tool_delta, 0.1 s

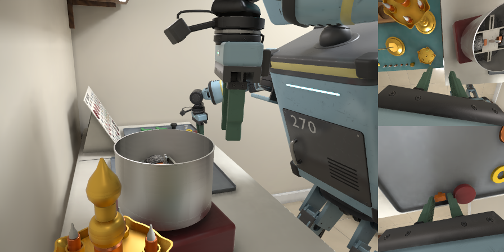R 72 451 1372, 13 99 4, -31 0 95, 32. L 65 114 386, 0 100 0, 0 0 100, 40. Base. Camera 1261, 1 28 96, 100 -2 0

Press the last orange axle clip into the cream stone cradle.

R500500500500500500468 L500500500 B500500500
